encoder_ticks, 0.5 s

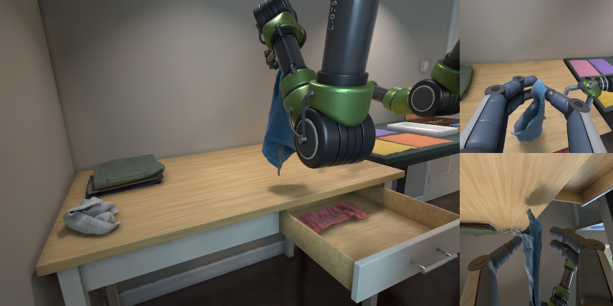R joints 12 19 82 62 -84 171, 573 -128 1021, -31 76 -57, -93 -37 0, 43, tips 0 -31 145, 12 30 146, -12 30 146. L joints -9 2 141 47 -82 81, 544 55 1241, 87 -24 -44, -25 -97 4, 0, tips 0 6 141, 12 -7 144, -12 -6 144. Torso joints 721. Base. Camera -201 533 1184, 90 -36 -26, -38 -92 -5
2183,2269,2976,2755,1088,3991,43,0,-31,145,12,30,146,-12,30,146,1951,2067,3647,2582,1111,2968,0,0,6,141,12,-7,144,-12,-6,144,721,0,0,2048

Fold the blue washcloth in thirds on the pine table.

2183,2269,2976,2755,1088,3991,44,0,-32,145,12,29,146,-12,30,146,1951,2068,3647,2582,1111,2968,0,0,-11,131,12,7,137,-12,7,137,721,0,0,2048
